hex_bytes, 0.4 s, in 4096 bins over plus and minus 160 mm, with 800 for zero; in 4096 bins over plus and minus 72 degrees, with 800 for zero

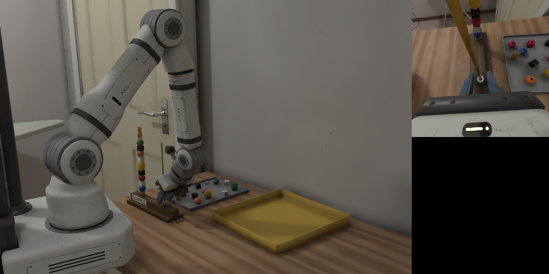R -149 553 1410, -44 75 49, 75 1 66, 28. Base. Camera 614, -1 24 97, 100 3 0

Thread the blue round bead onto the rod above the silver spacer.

780802758800800800BDA800800800
